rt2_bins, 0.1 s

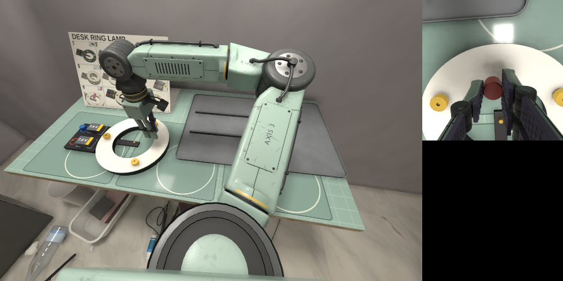R 594 226 86, -1 -1 -100, -99 16 1, 20. Base. Head 3 52. Camera 231 4 508, 62 3 -79, 5 -100 0

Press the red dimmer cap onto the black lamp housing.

0 127 150 128 128 128 128 234 128 128 128 128 128
